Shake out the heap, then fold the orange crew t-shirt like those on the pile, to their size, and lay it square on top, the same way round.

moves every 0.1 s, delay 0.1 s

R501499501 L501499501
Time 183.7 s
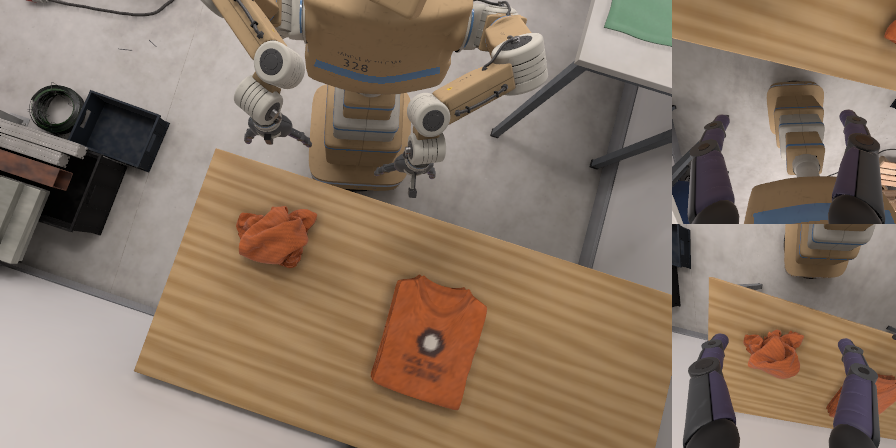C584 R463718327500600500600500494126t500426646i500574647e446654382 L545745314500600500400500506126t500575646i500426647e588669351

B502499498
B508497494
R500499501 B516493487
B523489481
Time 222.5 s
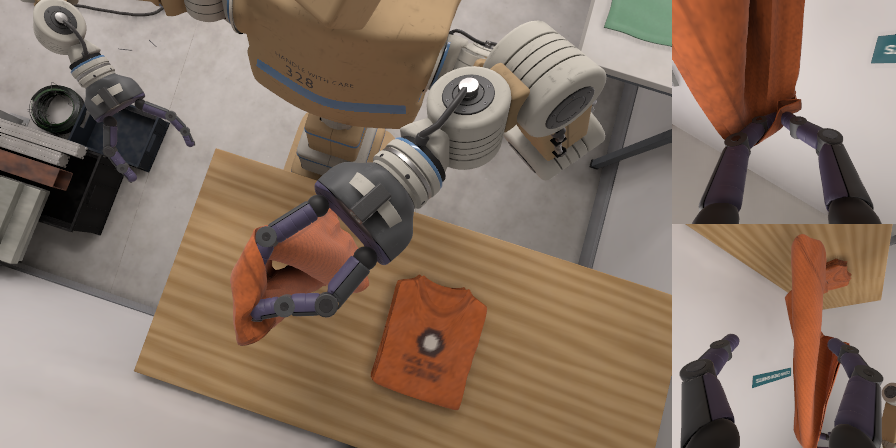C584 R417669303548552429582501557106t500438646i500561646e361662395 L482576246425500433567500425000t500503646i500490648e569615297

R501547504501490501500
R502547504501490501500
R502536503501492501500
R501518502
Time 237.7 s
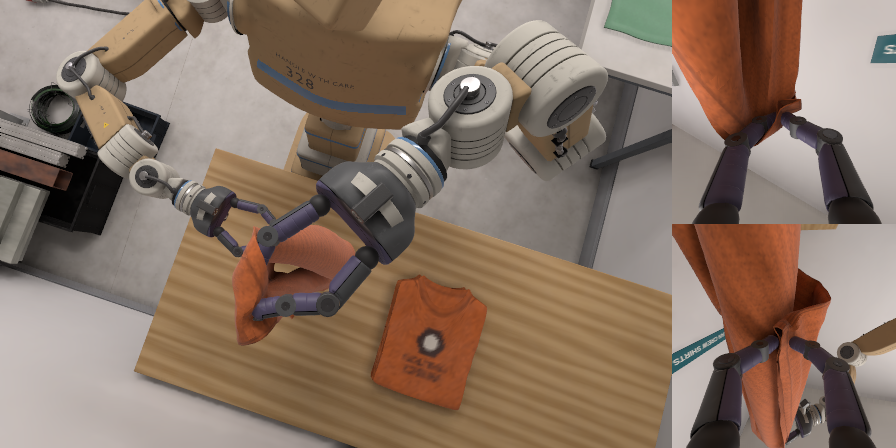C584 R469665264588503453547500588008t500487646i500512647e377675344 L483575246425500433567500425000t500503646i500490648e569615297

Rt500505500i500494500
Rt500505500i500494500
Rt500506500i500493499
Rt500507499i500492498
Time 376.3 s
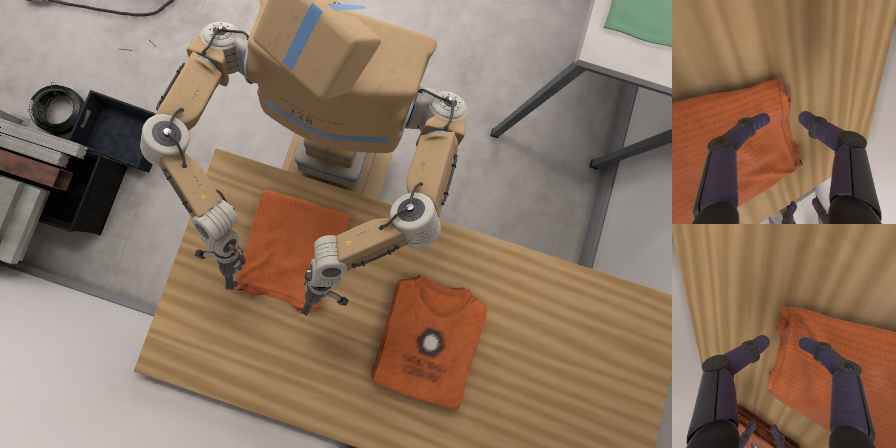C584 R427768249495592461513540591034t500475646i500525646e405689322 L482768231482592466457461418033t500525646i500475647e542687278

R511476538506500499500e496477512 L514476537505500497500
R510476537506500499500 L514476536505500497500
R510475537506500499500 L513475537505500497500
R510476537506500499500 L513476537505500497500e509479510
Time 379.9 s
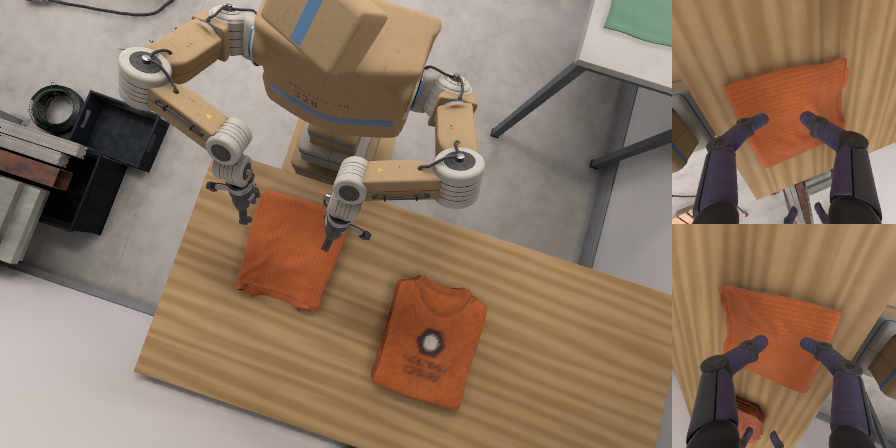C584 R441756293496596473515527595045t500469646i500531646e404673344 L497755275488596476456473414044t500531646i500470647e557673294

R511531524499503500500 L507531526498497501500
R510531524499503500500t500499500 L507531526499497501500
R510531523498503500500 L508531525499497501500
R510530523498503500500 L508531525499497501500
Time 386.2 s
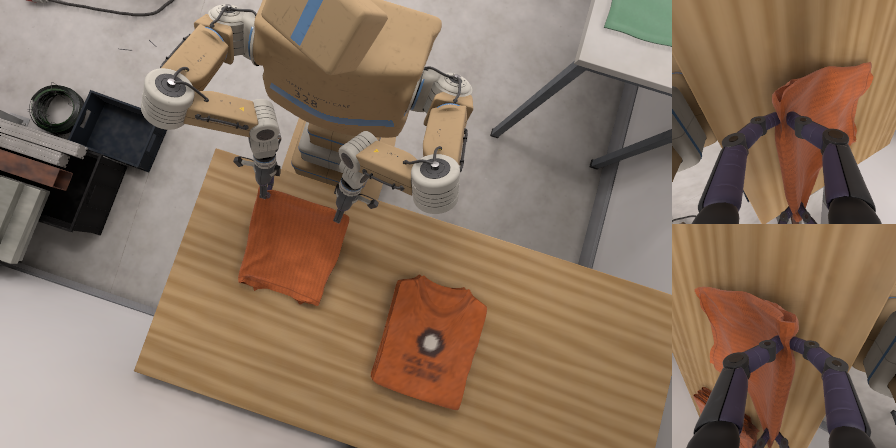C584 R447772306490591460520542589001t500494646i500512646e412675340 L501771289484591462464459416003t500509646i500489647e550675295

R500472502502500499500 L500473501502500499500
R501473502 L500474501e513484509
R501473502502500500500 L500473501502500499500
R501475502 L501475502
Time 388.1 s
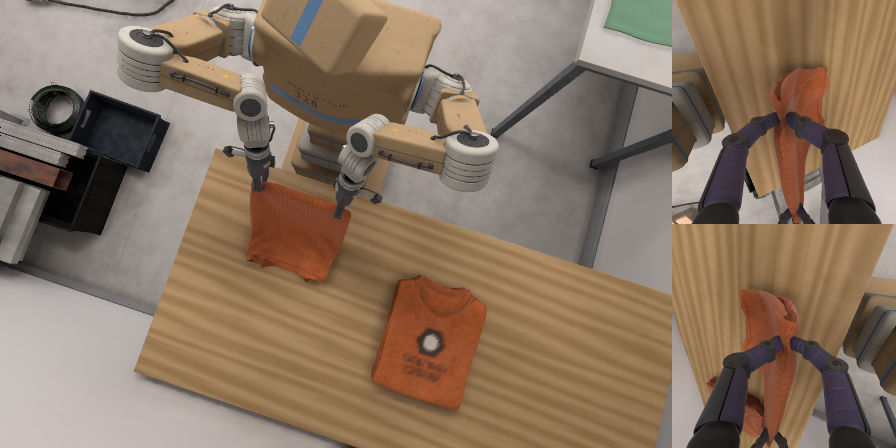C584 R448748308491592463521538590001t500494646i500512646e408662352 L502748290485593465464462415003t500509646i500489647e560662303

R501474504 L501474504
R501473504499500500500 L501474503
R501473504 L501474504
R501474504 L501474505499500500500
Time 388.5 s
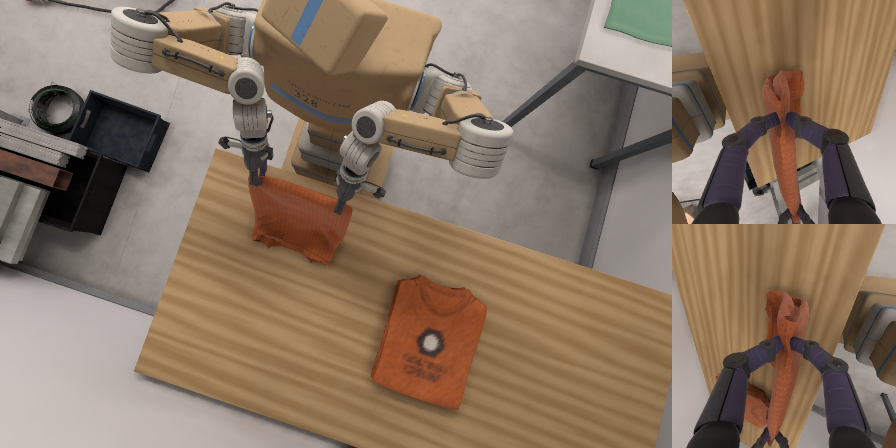C584 R448737310491592462521539589001t500494646i500512646e408658358 L502737292485592464464461415003t500509646i500489647e564658308

R501474504e502489515 L501474504e507489513
R502473504499500500500 L502474504499500501500e507489514
R502473504 L502474504
R502473504 L502474504499500500500
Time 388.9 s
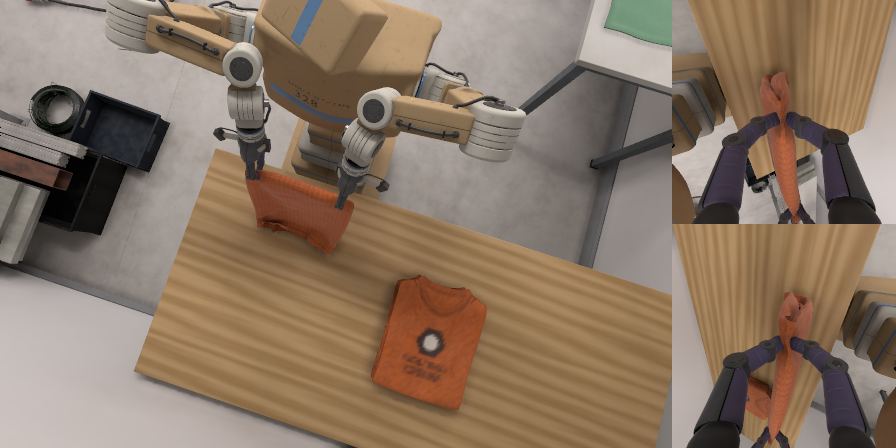C584 R449726311491592461521540589001t500494646i500512646e408653365 L503726293484592463464460416003t500509646i500489647e567653314

R501475505499500501500 L501475505498500500500
R501476506497500501500 L501476506
R502477506497500501500e506490518 L502477506497500501500
R502477506497500501500e508489521 L502477506497499501500
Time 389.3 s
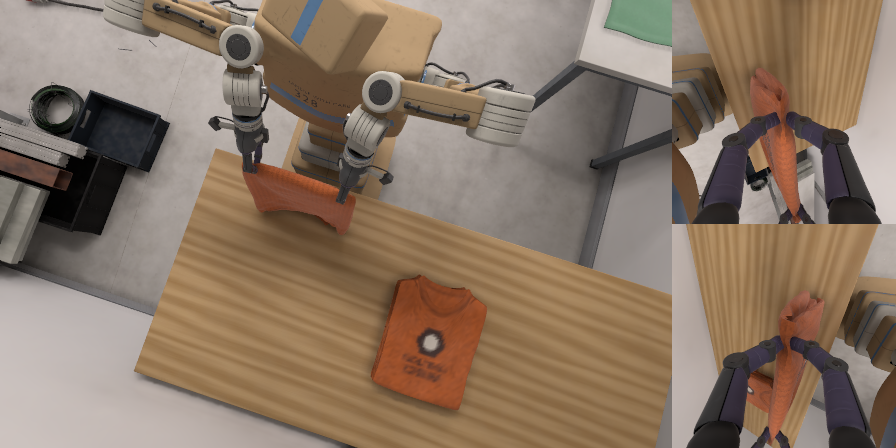C584 R449716312490590458520543588001t500494646i500512646e410650371 L503717295483590461464457417003t500509646i500489647e569650319

R502477506497500501500e507491519 L502476506497499501500e505491519
R502477506497500501500 L502477506497500501500e506490522
R502477505497500501500 L502477505497500501500e506492520
R502477505 L502477505497500501500e504494516
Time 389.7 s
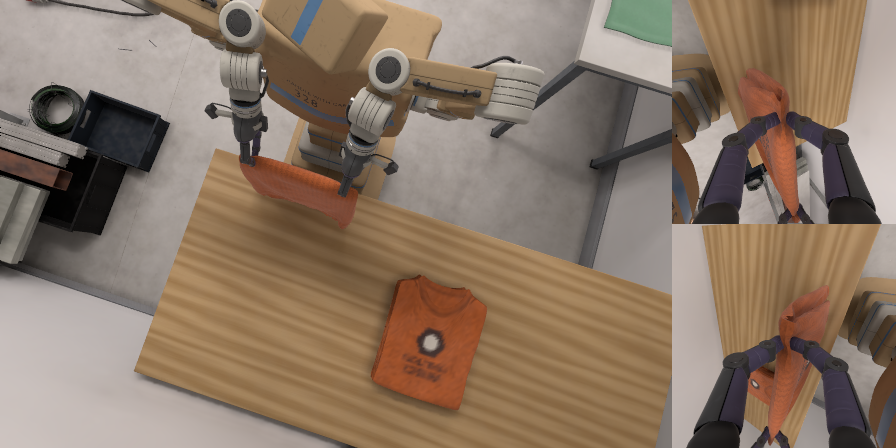C584 R450707314489588454520547586001t500494646i500512646e413646379 L504707297482588457466453419003t500509646i500489647e571646327

R502477506498500500500 L502477506497500501500e503495514
R501478506497501500500 L501478505498500501500e502496512
R501485504 L501486504
R501495502499500501500 L501495502499500500500
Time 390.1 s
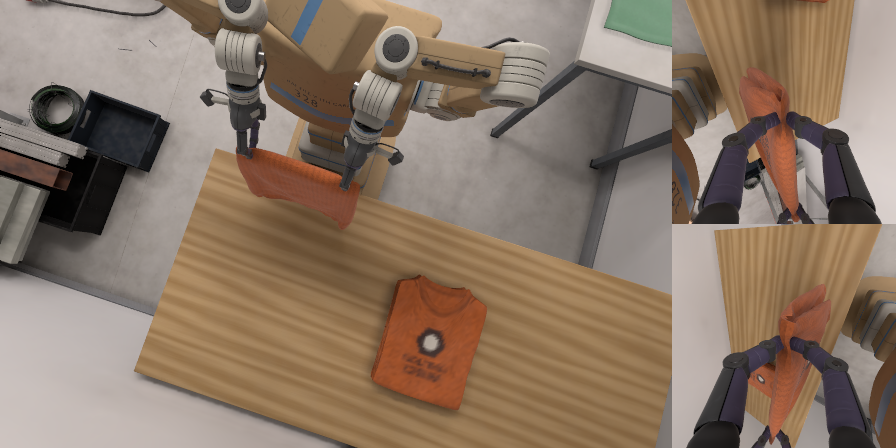C584 R450699316489587452520550584001t500494646i500512646e415644384 L504699299481587455466451420003t500509646i500490647e572645333

hold
hold
hold
hold
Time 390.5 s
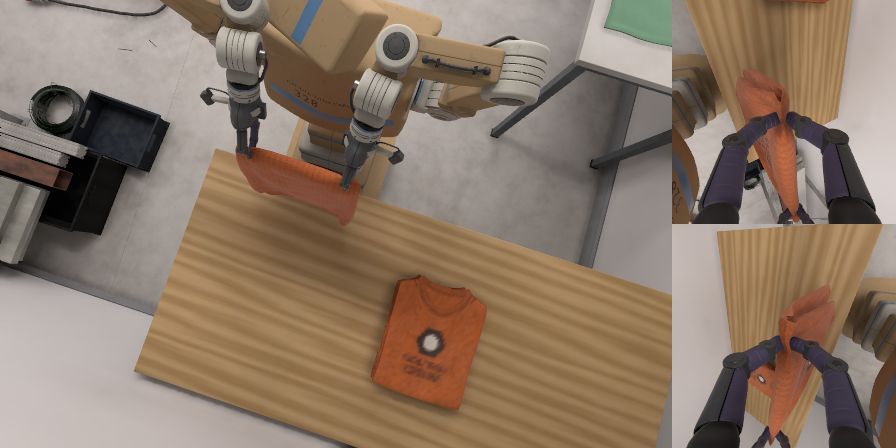C584 R450699316488587451520550584001t500494646i500512646e415644384 L504699298481587454466450420003t500509646i500490647e572645333

hold
hold
hold
hold
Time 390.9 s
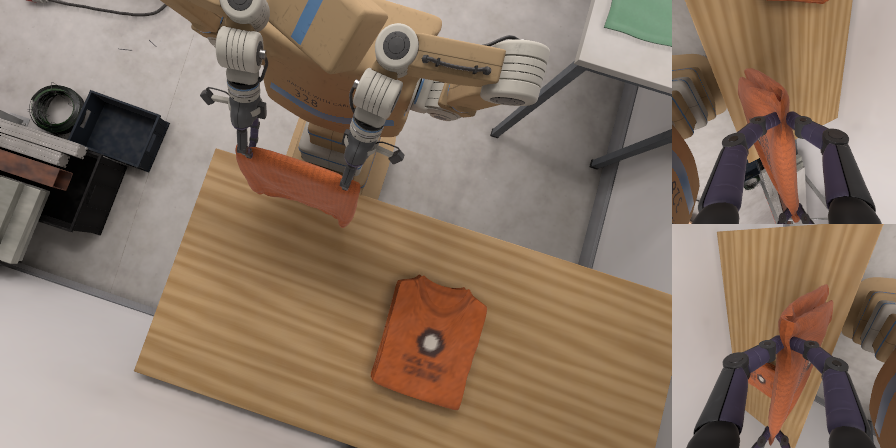C584 R450699316488587451520550584001t500494646i500512646e415644384 L504699298481587454466450420003t500509646i500490647e572645333

hold
hold
hold
hold
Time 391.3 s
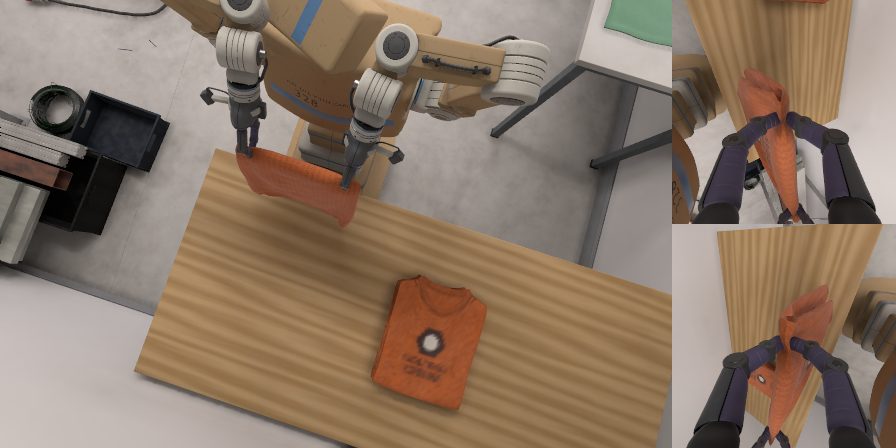C584 R450699316488587451520550584001t500494646i500512646e415644384 L504699298481587454466450420003t500509646i500490647e572645333

hold
hold
hold
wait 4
B500501500
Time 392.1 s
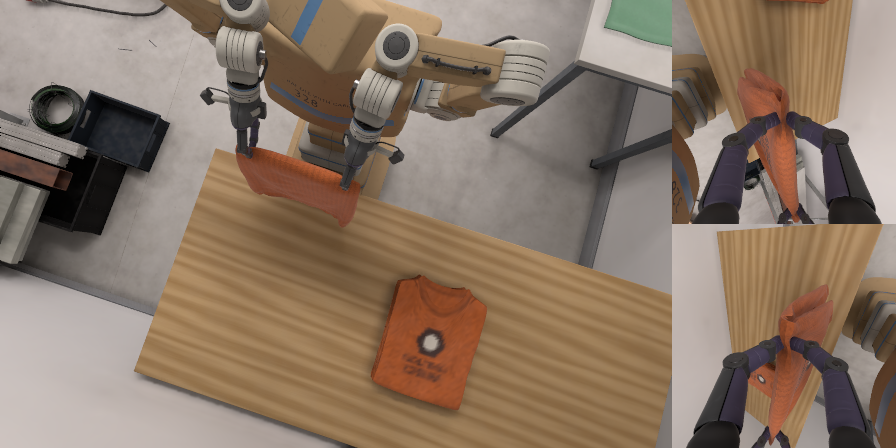C584 R450699316488587451520550584001t500494646i500512646e415644384 L504699298481587454466450420003t500509646i500490647e572645333

B501505500
B503513500
B504522500
B506530500
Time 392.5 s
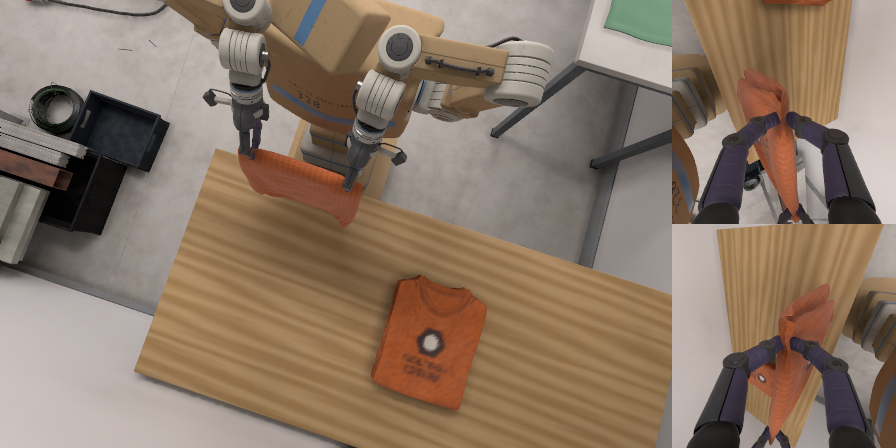C584 R454699314489587451520550584001t500494646i500512646e420644381 L508699296481587454466450420003t500509646i500490647e577645330

L504499500 B507537500
B509545500
B510551500
B511555500
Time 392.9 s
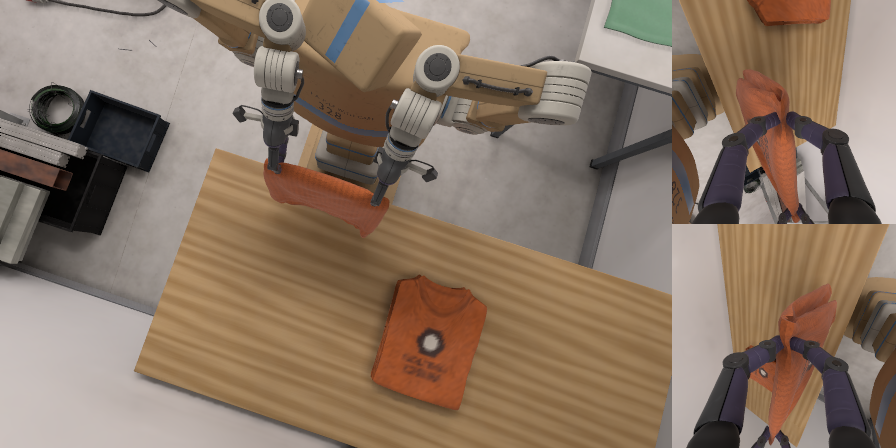C584 R471699304489587451520550584001t500494646i500512646e437644372 L525699287481587454466450420003t500509646i500490647e594645321

B512560500
B513565500
B513568500
B514570500
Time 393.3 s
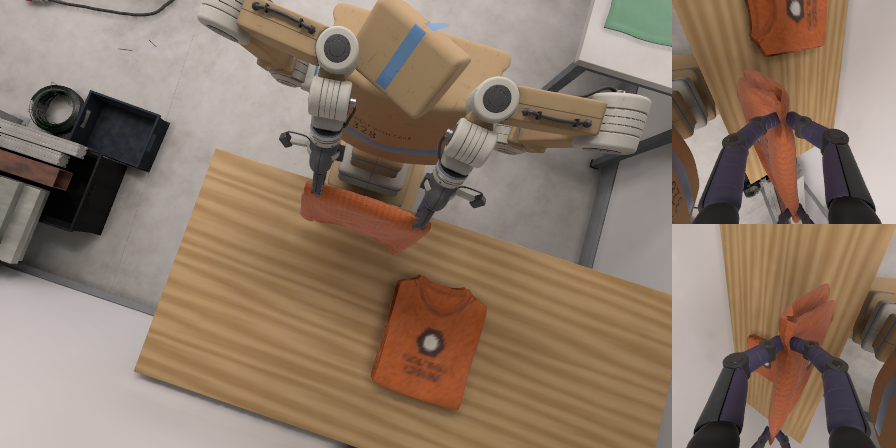C584 R496699291489587451520550584001t500494646i500512646e461644358 L550699273481587454466450420003t500509646i500490647e618645307

B514570501
B514570501
B513568500
B513567500
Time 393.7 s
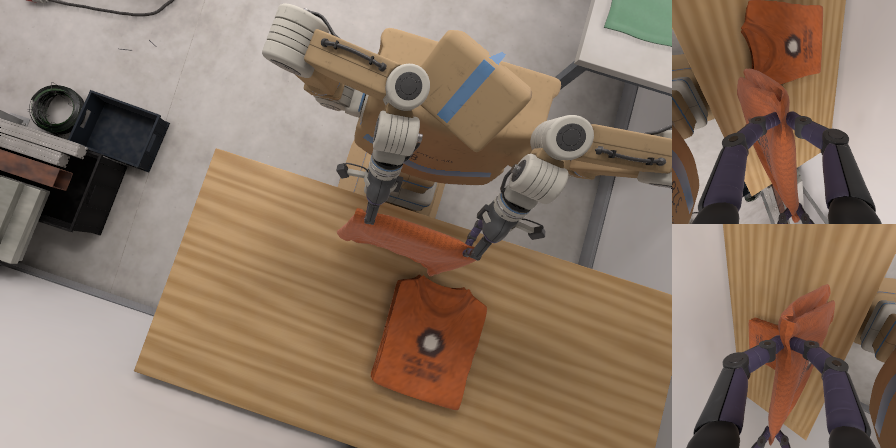C584 R522699276488587452520550584001t500494646i500512646e487644343 L576699258481587454466450420003t500509646i500490647e644644293

B513564500
B512558500
B510553500
B509547500
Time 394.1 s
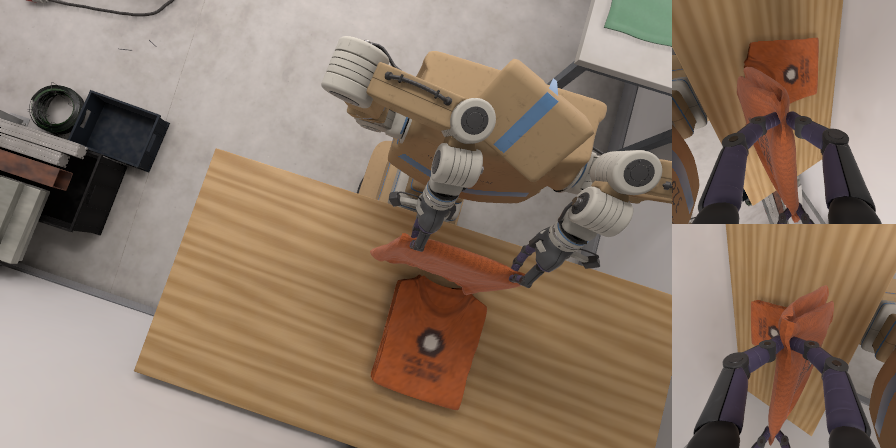C584 R546699263488587452520550584001t500494646i500512646e510644331 L600699245481587454466450420003t500509646i500490647e667644280

B508540500
B507533500
B505525500
B503517500
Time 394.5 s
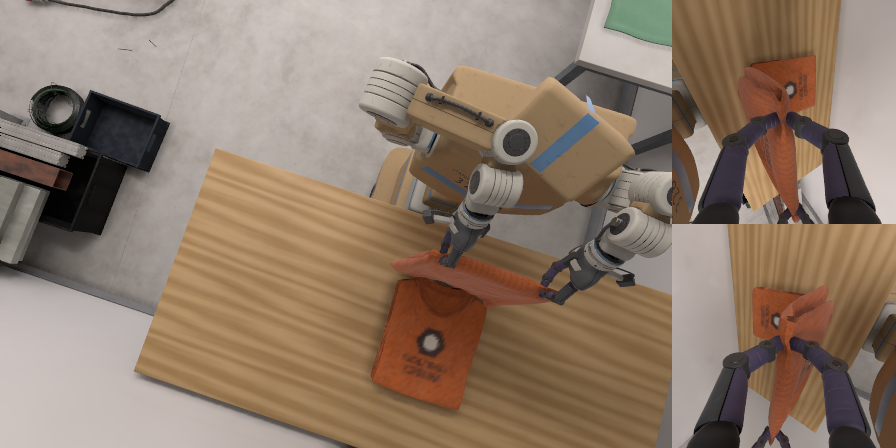C584 R559699256488587452520550584001t500494646i500512646e523644323 L613699238481587454466450420003t500509646i500490647e680644273

hold
hold
hold
hold
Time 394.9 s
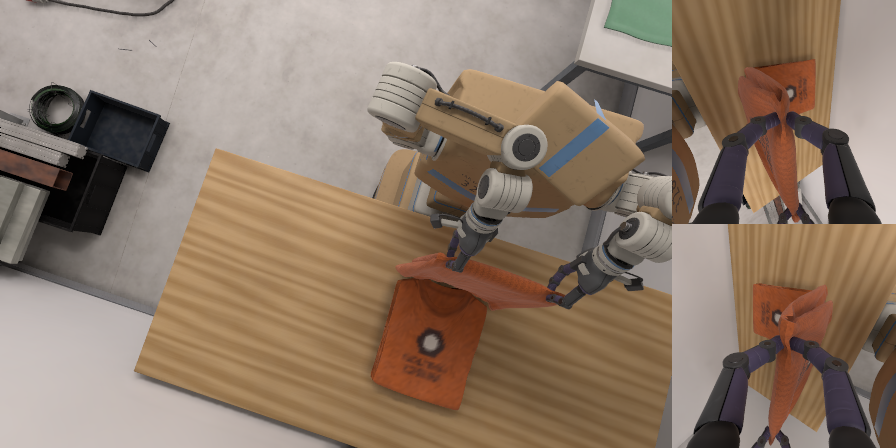C584 R560699255489587451520550584001t500494646i500512646e525644323 L614699238481587454466450420003t500509646i500490647e682644272

hold
hold
hold
hold
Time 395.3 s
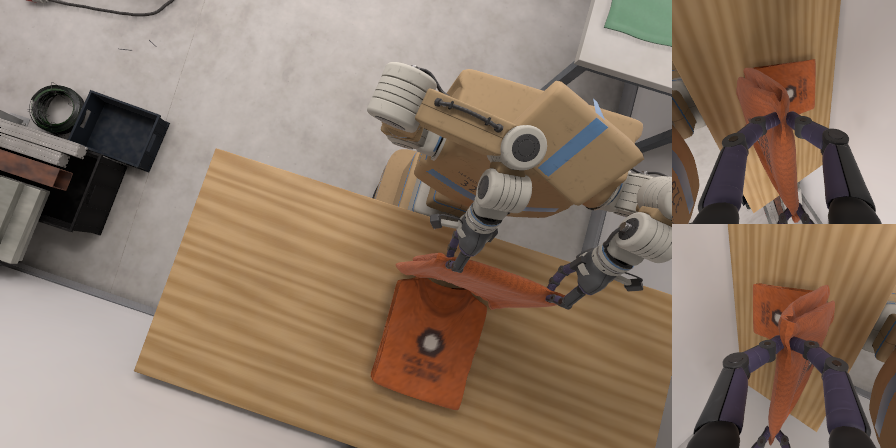C584 R560699255488587451520550584001t500494646i500512646e525644322 L614699237481587454466450420003t500509646i500490647e682645272

hold
hold
hold
hold
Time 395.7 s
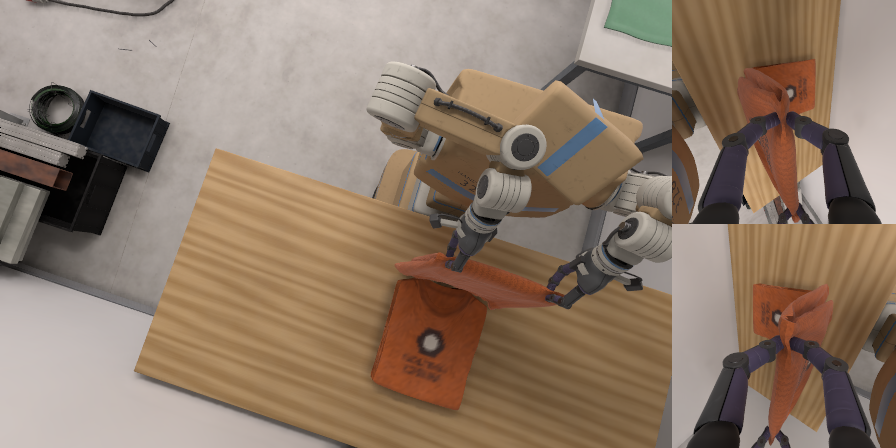C584 R560699255489587451520550584001t500494646i500512646e525644323 L614699237481587454466450420003t500509646i500490647e682644272

hold
hold
hold
hold
hold
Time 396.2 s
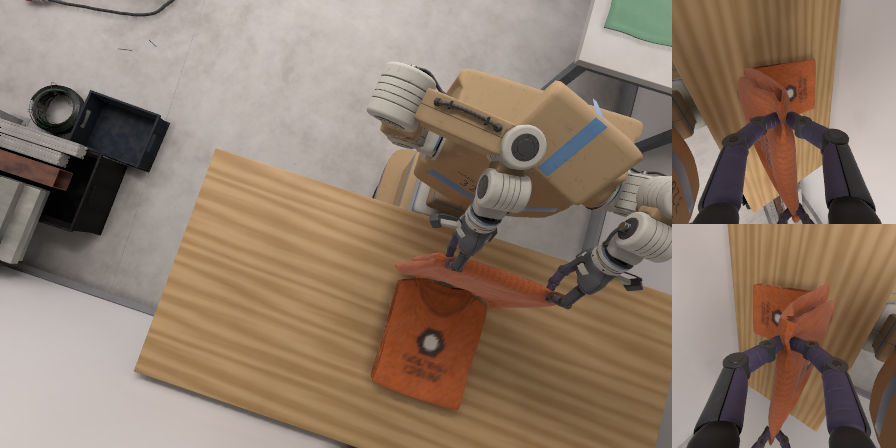C584 R560699255489587451520550584001t500494646i500512646e525644323 L614699237481587454466450420003t500509646i500490647e682644272

R501508502501500500500 L501507502501500500500
R502517502503500499500 L502516502502500499500
R503520502503500499500 L502520502503500499500
R502519500503500499500 L502519501503500499500
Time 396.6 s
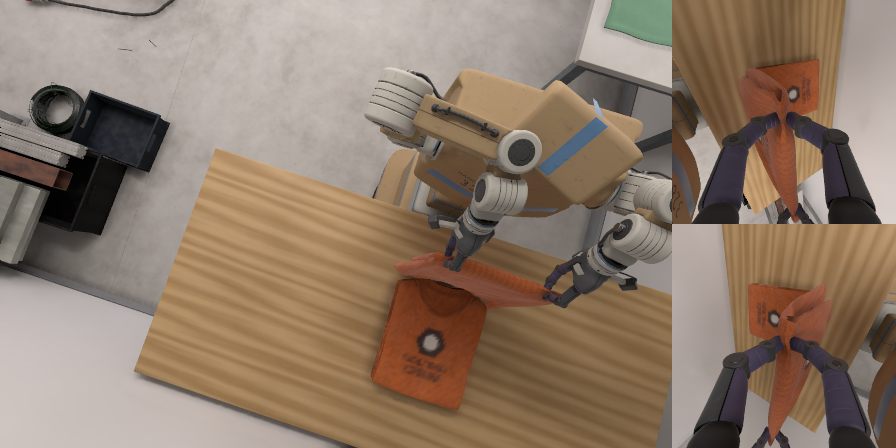C584 R561705255489588454520547586001t500494646i500512646e523646319 L614705238482588456466453419003t500509646i500490647e682646268

R499513494 L499513494
R495507486500500500500 L496507486
R494505481499499500500 L494505482499501500500
R494505480498499500500 L494505480
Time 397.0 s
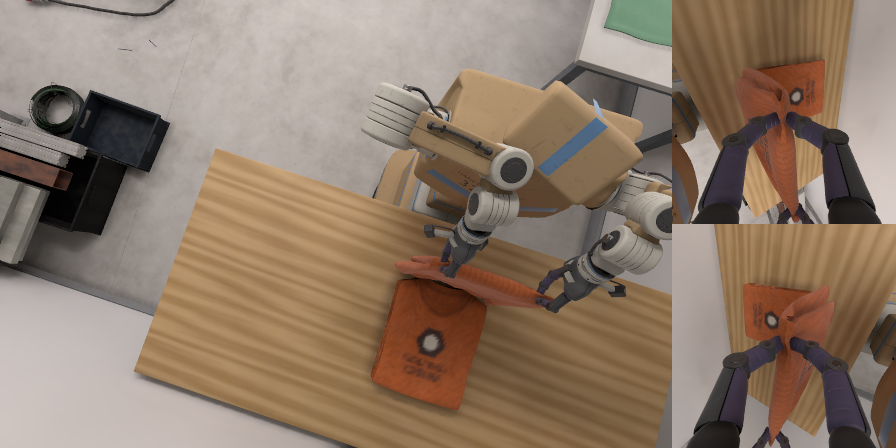C584 R559710250490589455520546587001t500494646i500512646e522647314 L613710232482589458465454418003t500509646i500489647e680648263

R494504481498500500500 L494504481498500501500
R494503482498500501500 L494503482
R494503482498500501500 L494503482498500501500
R494504481498500501500 L494504481498500501500
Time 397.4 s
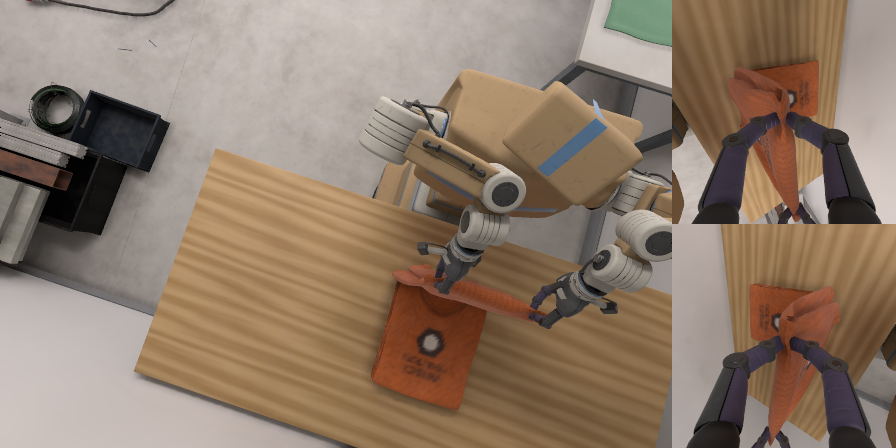C584 R556712241489588453519548586001t500494646i500512646e522649309 L610712224481588456466452419003t500509646i500489647e677649259

R493504481498500500500 L494504481498500501500
R493504481497500500500e500504491 L494504480498500501500e493504493
R493508481e501505490 L493508480498500501500
R494512481498500501500 L494512481498500501500
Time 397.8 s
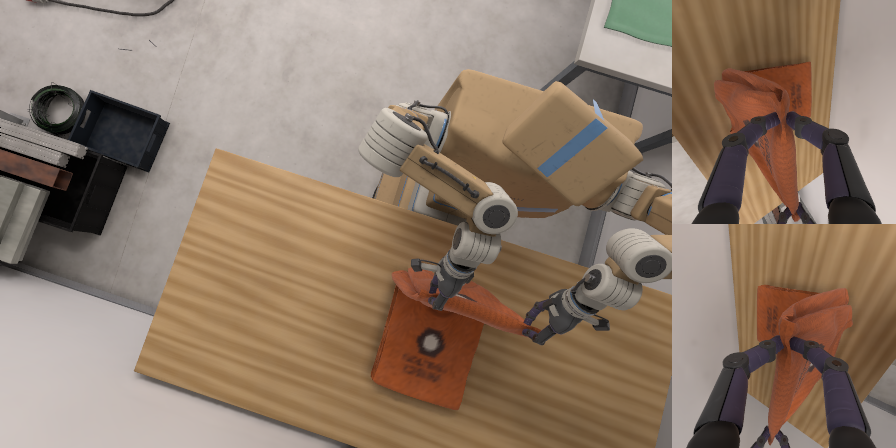C584 R553715232489587451519550585001t500494646i500512646e522651305 L607715215481587454466450420003t500509646i500490647e674651256

R494513479498500500500 L494513480498500501500
R493514479498500500500 L494514479497500501500
R493514479497500500500 L493514479
R493514480497500501500 L493514480498500501500
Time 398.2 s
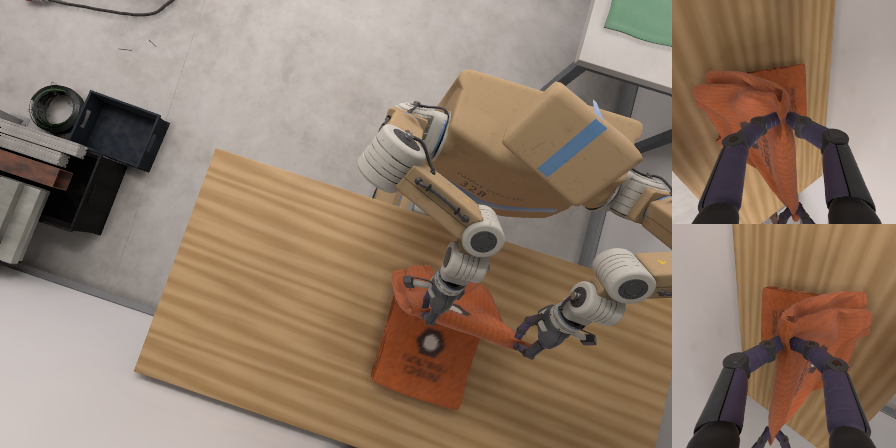C584 R550722223489586449519552583001t500494646i500512646e522655298 L604722205480586452466448421003t500509646i500490647e671655250

R494515481 L494515481498500501500
R495518482498500500500 L495518482498500501500
R494519482498500500500 L495519482498500501500
R494519482 L494519482
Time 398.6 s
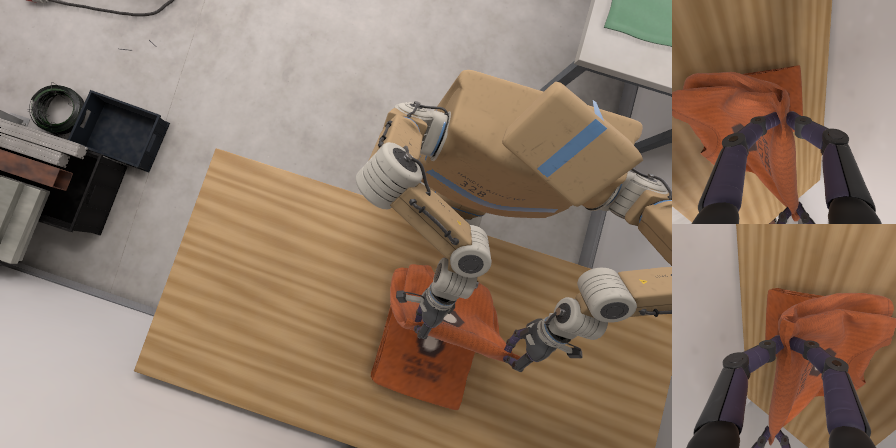C584 R547730214488584448519554582001t500494646i500512646e521660292 L602730196479584450467446422003t500509646i500490647e668660245

R494518483498500500500 L494518482
R494518483 L494518483498500501500
R494518482498500501500 L494518483
R494518482 L495518482498500501500e491513490
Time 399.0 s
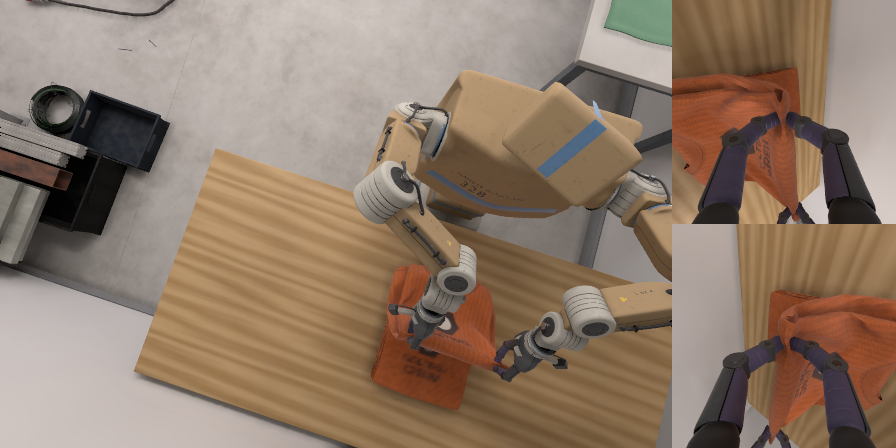C584 R545738206488583446519555581001t500494646i500512646e521666285 L599738188479584449467445423003t500509646i500490647e664666240

R494519483498500500500 L495519482
R494519483 L494519482
R494519483 L494519483499500501500
R495519483 L495519483
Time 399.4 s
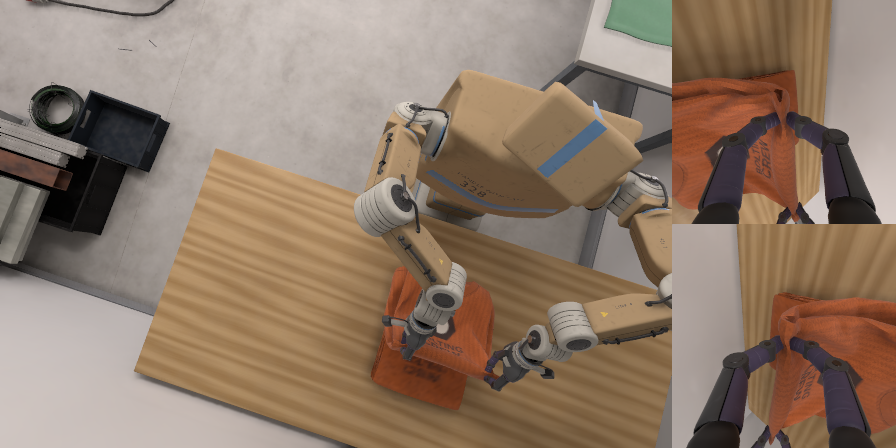C584 R542747198488583445519556581001t500494646i500512646e522673280 L596747180478583448468444424003t500509646i500490647e660672236

R495519483 L495519483
R495518483498500501500 L495518483
R494519483 L494518483498500501500
R494518484 L495517484
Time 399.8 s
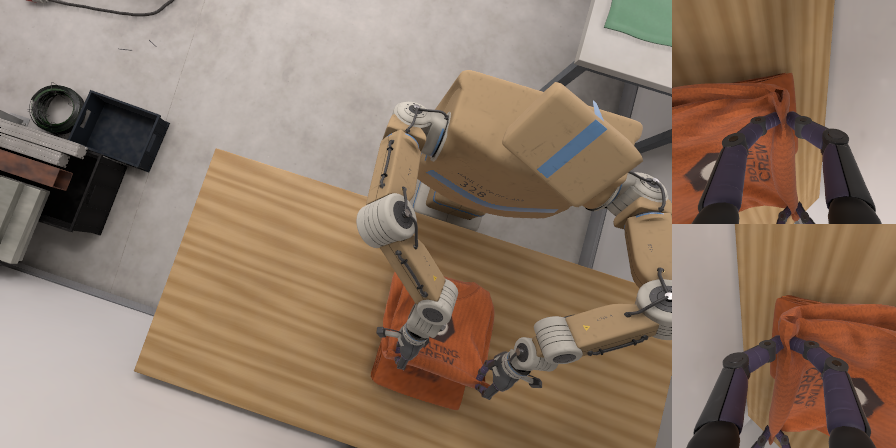C584 R539756190487582445518557580001t500494646i500512646e524680274 L593756172478582448468443424003t500509646i500490647e655680232

R497511490 L497511490
hold
hold
hold
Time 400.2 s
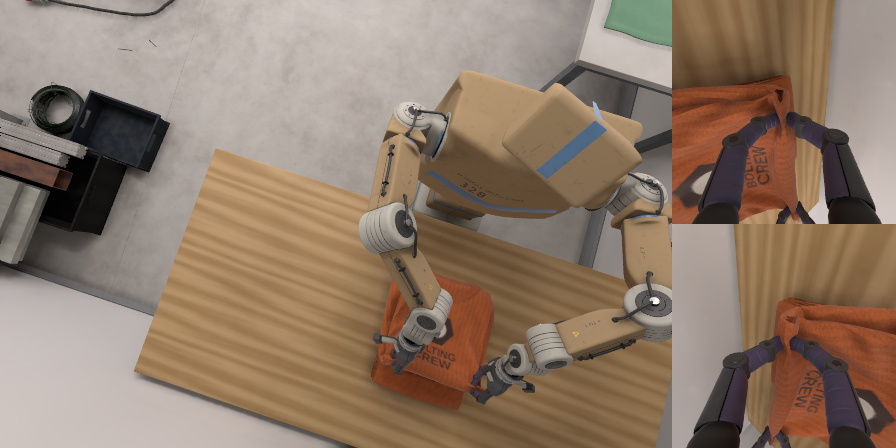C584 R539759187487582444518557580001t500494646i500512646e524683273 L592759169478582447468443424003t500509646i500490647e654683231

hold
hold
hold
hold
R498505496 L499505495
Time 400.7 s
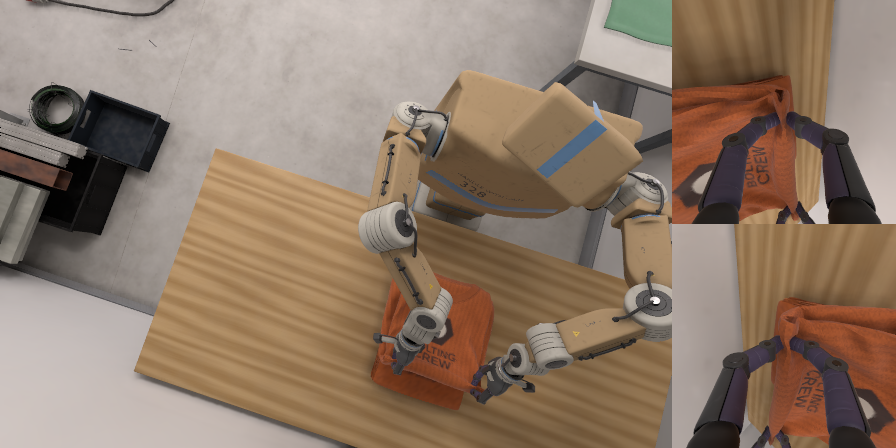C584 R539759187487582444518557580001t500494646i500512646e524683273 L592759169478582447468443424003t500509646i500490647e654683231

R496511489 L497511489
R495514485 L496514486
R495514486499500500500 L496514486
R496513488 L496513487499501500500
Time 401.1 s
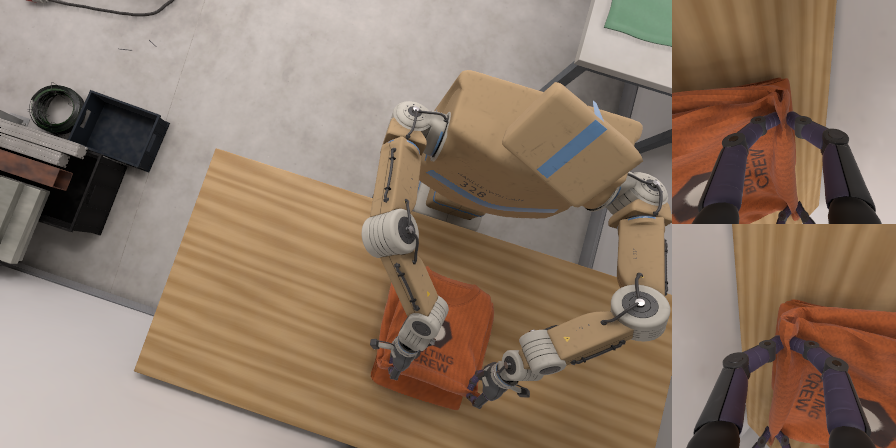C584 R536765181487582444518557580001t500494646i500512646e527690269 L591765163478582448468443424003t500509646i500490647e650689230

R496513487 L496513487e488524497
R495513487e509527491 L496513487e487529496
R496513487e509528492 L497514487
R496512489 L497513488
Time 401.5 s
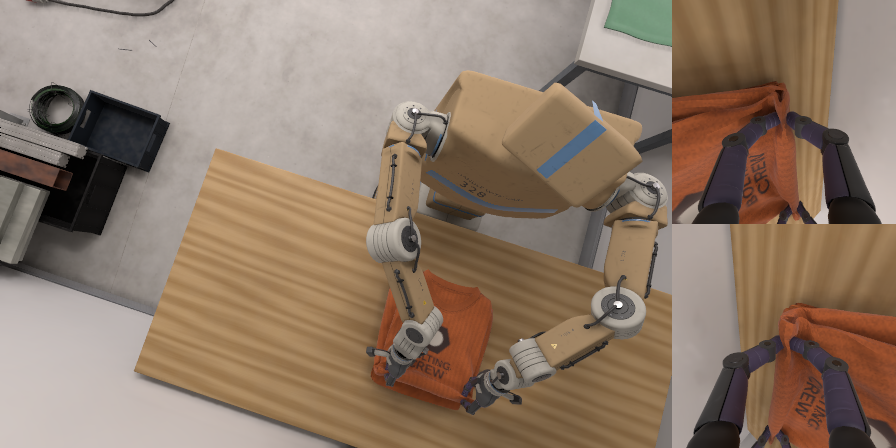C584 R535771175487582444518557580001t500494646i500512646e530699266 L589771157478582448467443425003t500509646i500490647e646699229

R497511490 L497510490
R497510491 L497509491
R497509491 L498509491
R496510492 L498510491
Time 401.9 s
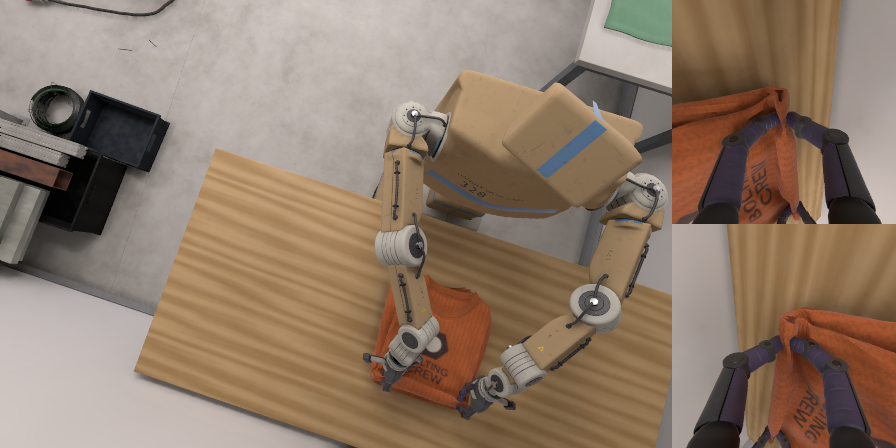C584 R533777169487582444519557580001t500494646i500512646e537708264 L587776152478582448467443425003t500509646i500490647e639707231

R497508493499500500500i500465479e525534499 L498509492
R499504497e517524499 L499504496
Re506511500 Li500537476
L501501502
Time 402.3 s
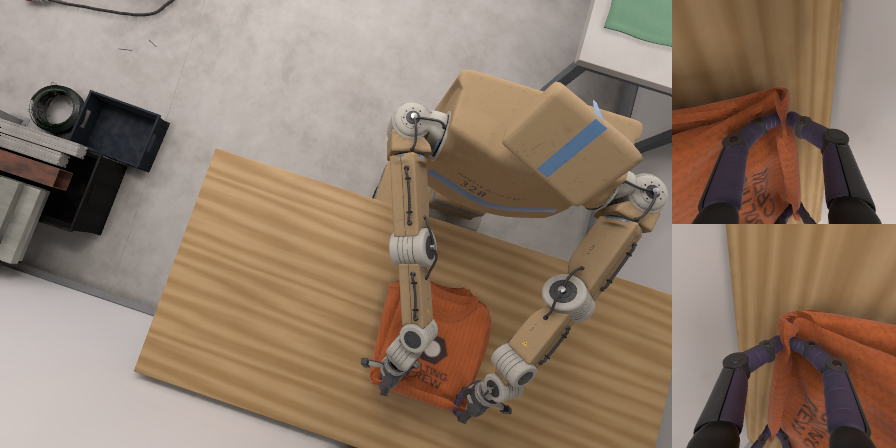C584 R532778167487582444518557580001t500493647i500511645e544716264 L586779149477582447467443425003t500509646i500490647e633716234

hold
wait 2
R499500502499500500500 L502500502499499500500
R499499501t500519488i500473485 L501499501t500480489i500529483
R499498501498500500500t500501496i500492496 L501498501499500501500t500498496i500508494
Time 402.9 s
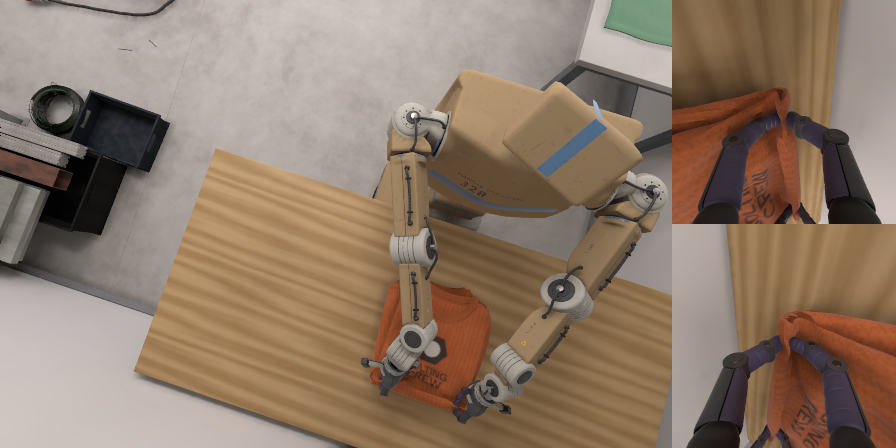C584 R532778166487582444518558580001t500493647i500511646e544716264 L586779149478582447468442425003t500509646i500490647e632716235

R499498501498500501500t500484499i500510500 L502497501498500501500t500513499i500489499
R499496501498501501500t500482500i500515502 L503496501t500516500i500484500
R500496502498500501500t500483500i500517502 L502496502498500501500t500515501i500482502
R500496503498500500500t500492500i500515502 L502496503t500507501i500485502
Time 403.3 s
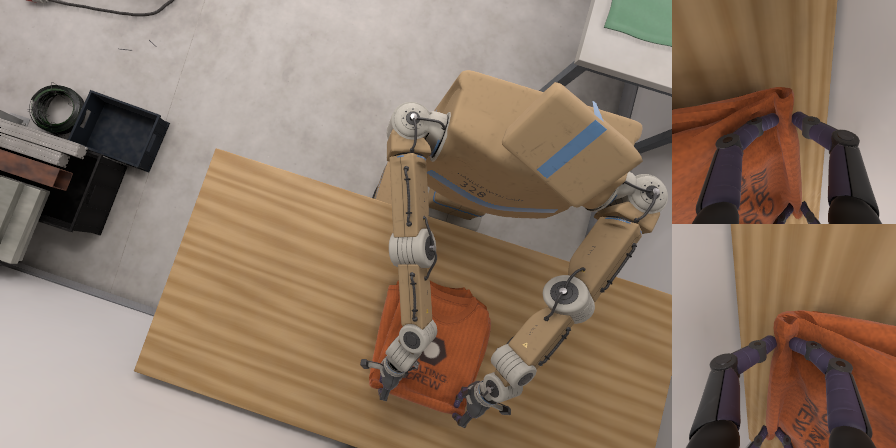C584 R532778165486580442518560578024t500477646i500518645e544716263 L586778148477580445468440426024t500523646i500482645e634714233

R499497504498500500500t500499500i500512501 L502496503498499501500t500501500i500488501
R499497504i500511501 L502496503i500489501
R500496503499500501500 L502497503499500501500
R500496503498500501500t500501500 L502497502499500501500
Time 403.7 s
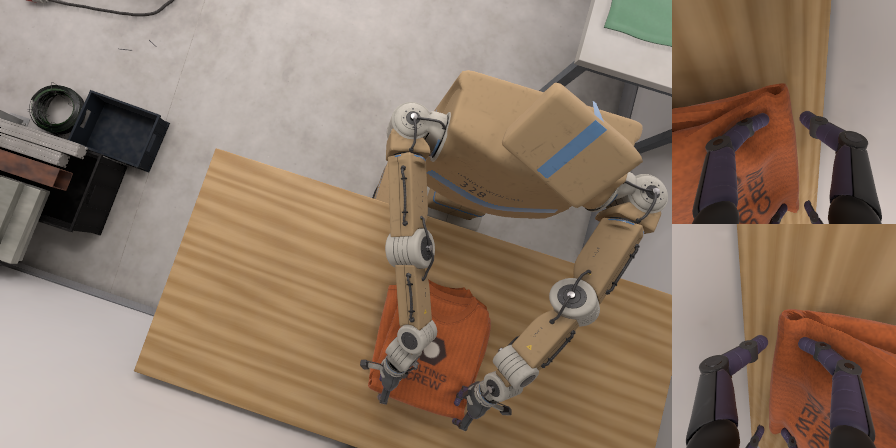C584 R531777164486579440518561577036t500474646i500526646e543714263 L585776147476579443470438427036t500526646i500473646e636712232

R500497503 L502497502498500500500i500494501
R499497504499500500500i500505501 Li500495502
Ri500503501 Li500497502
Ri500502502
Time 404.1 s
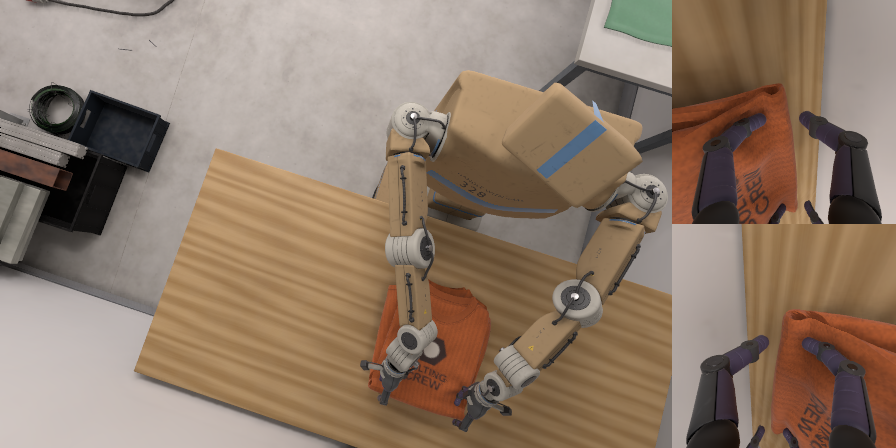C584 R531776164486578439517563576039t500474646i500529646e541713263 L585776147476578442470437428038t500526646i500471647e636711232

Li500498501
R500498505t500492500i500510501 L503497503t500507500i500491500
R500491506t500491500i500512500 L503489504500500501500t500509500i500488500
R501482508i500512500 L503481506i500487499
